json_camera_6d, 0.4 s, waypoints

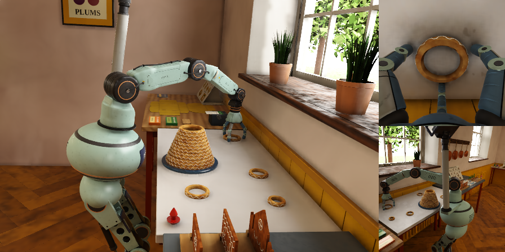R 250 61 1803, -5 96 28, 42 -23 88, 118, tips 0 -67 146, 58 33 146, -58 33 146. Base. Camera 1359, 5 -96 -28
{"arm": {"position": [0.250, 0.061, 1.803], "rotation": [-0.908, -0.162, 0.387, 0.416, -0.231, 0.879], "gripper": 0.118, "thumb": [0.000, -0.067, 0.146], "index": [0.058, 0.033, 0.146], "middle": [-0.058, 0.033, 0.146]}, "base": [0.000, 0.000, 0.000]}

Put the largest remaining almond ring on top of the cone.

{"arm": {"position": [0.249, 0.064, 1.803], "rotation": [-0.908, -0.163, 0.386, 0.416, -0.240, 0.877], "gripper": 0.085, "thumb": [0.000, -0.054, 0.146], "index": [0.043, 0.025, 0.146], "middle": [-0.043, 0.024, 0.146]}, "base": [0.001, 0.000, 0.000]}
